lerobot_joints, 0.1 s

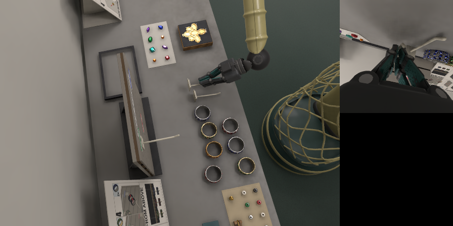R joints 84 59 53 124 -7 74 -62, 694 -327 51, 86 -20 -46, 23 97 0, 4. Torso joints 780. Base. Camera 994 88 1063, -10 -32 -94, -91 41 -4
{"j1.pos": 84.2, "j2.pos": 59.4, "j3.pos": 52.9, "j4.pos": 124.2, "j5.pos": -6.7, "j6.pos": 74.1, "j7.pos": -62.4, "grip.pos": 4, "t1.pos": 779.5, "forward.pos": 0.0, "left.pos": 0.0, "turn_left.pos": 0.0}

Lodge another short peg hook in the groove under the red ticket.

{"j1.pos": 89.4, "j2.pos": 58.2, "j3.pos": 56.0, "j4.pos": 124.9, "j5.pos": 9.6, "j6.pos": 73.8, "j7.pos": -69.6, "grip.pos": 0, "t1.pos": 780.1, "forward.pos": -0.1, "left.pos": 0.0, "turn_left.pos": 0.0}
